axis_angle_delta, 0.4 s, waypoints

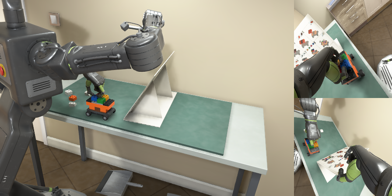R 432 -231 335, 0 0 -100, 56 83 0, 25, tips 17 19 107, 16 75 107, 7 43 74, -10 40 66, -22 39 59. L 329 -21 117, 0 0 -100, -35 94 0, 7, tips 18 -31 107, 18 -63 108, 7 -45 63, -10 -43 56, -22 -41 51. Base. Camera -330 -966 693, 66 60 -45, 69 -73 4

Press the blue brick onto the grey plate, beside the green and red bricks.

right position: 0.0 0.0 0.0; gripper: 2.5; thumb: 0.0 0.1 0.0; index: 0.0 0.0 0.0; middle: 0.0 0.0 -0.1; ring: 0.0 0.0 0.0; little: 0.0 0.0 0.0
left position: 0.0 0.0 -0.5; rotation: -0.05 0.11 0.99 0.4; gripper: 0.0; thumb: 0.1 -0.8 -0.4; index: 0.1 0.7 -0.3; middle: 0.0 0.0 0.0; ring: 0.0 0.0 0.1; little: 0.0 0.0 0.0
base: 0.0 0.0 0.0
